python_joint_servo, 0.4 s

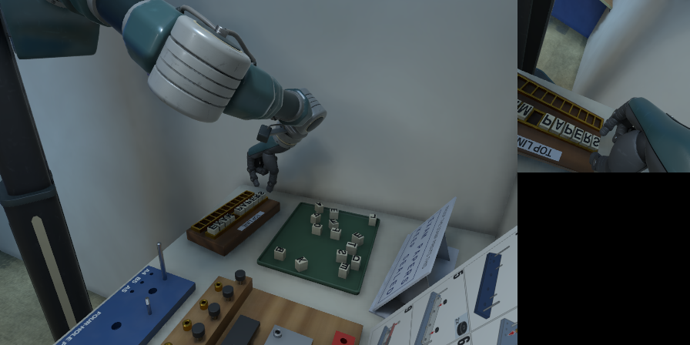R joints 22 64 -48 96 -78 66 89, 374 -252 77, 1 0 -100, -21 98 0, 15, tips 15 26 124, 15 68 126, 6 43 74, -10 40 65, -21 39 59. Torso joints 832. Base. Camera -40 -849 439, 51 76 -41, 82 -57 -2
arm.servo_j([0.375, 1.124, -0.837, 1.683, -1.370, 1.150, 1.552])
arm.gripper.move(0.015)
arm.move_thumb(0.015, 0.026, 0.124)
arm.move_index(0.015, 0.068, 0.126)
arm.move_middle(0.006, 0.043, 0.074)
arm.move_ring(-0.010, 0.040, 0.065)
arm.move_little(-0.021, 0.039, 0.059)
torso.move(0.832)
base.move(0.000, 0.000, 0.000)

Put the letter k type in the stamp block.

arm.servo_j([0.079, 1.436, -0.743, 1.722, -0.981, 0.708, 1.794])
arm.move_little(-0.021, 0.039, 0.060)
